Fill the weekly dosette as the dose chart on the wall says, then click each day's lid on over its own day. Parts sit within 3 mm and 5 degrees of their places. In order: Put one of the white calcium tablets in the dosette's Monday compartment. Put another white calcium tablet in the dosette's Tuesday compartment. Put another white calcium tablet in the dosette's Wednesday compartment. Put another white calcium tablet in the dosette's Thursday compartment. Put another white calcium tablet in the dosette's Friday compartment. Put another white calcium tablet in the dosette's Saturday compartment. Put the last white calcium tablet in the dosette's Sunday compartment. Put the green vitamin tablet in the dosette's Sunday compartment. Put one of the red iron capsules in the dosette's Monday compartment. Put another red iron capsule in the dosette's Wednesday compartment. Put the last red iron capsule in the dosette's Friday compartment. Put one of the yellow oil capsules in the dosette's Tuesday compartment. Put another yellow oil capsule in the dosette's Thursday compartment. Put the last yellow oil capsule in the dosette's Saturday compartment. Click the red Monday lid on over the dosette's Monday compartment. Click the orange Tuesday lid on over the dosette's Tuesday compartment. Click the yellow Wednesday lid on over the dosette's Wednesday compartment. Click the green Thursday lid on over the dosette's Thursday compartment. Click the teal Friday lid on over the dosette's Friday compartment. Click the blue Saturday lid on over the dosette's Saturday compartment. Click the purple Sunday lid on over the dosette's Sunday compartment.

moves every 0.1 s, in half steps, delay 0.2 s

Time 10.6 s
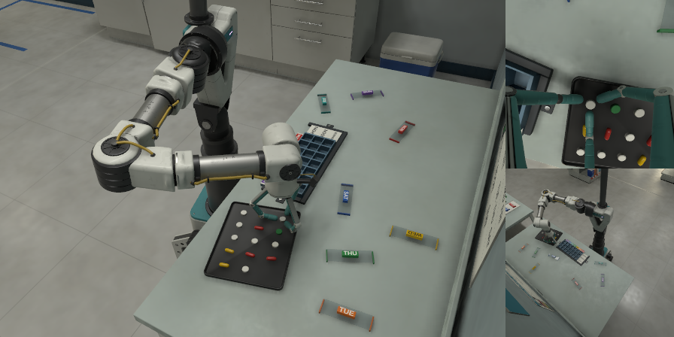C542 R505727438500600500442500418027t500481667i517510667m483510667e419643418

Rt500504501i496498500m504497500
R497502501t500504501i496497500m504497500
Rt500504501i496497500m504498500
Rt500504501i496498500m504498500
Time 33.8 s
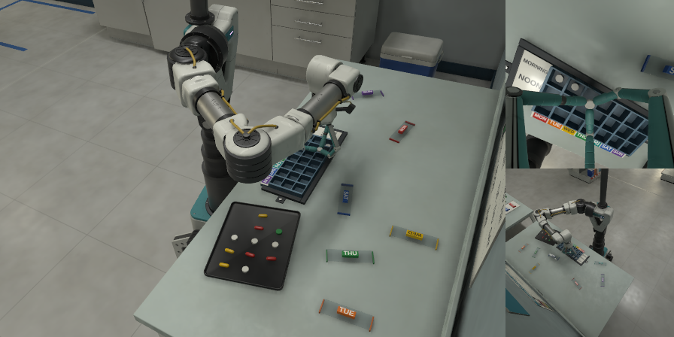C542 R536717496500600500451500413014t500487666i512507667m488507667e486647423

hold
hold
R499498502
hold
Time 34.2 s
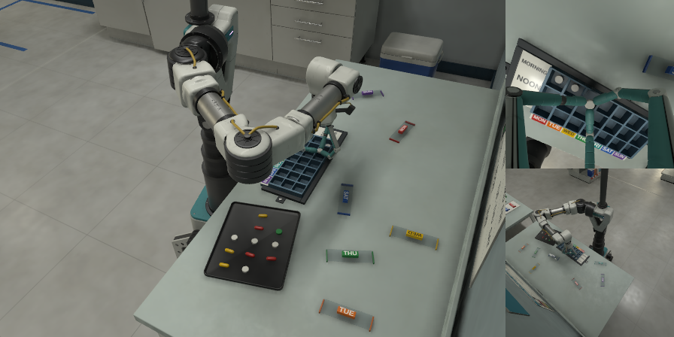C542 R537718497500600500451500413014t500487666i512507667m488507667e487648424

hold
R499510502
R499520502
R499528502
R499526502
hold
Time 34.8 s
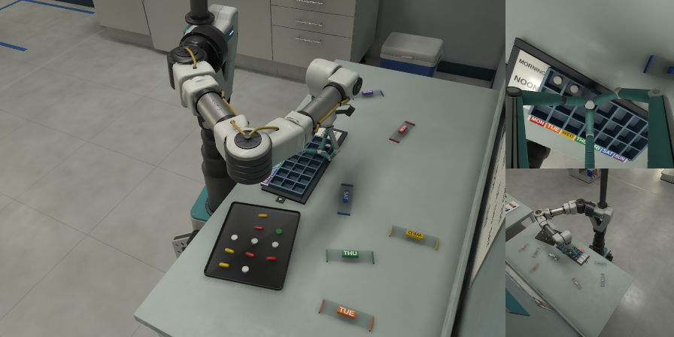C542 R537720496500600500451500413014t500487666i512507667m488507667e486648424

R500508504i499499499m501499499
Ri499500500m501500500
Rt500499500i501500500m499500500
Rt500498500i501501500m499501500
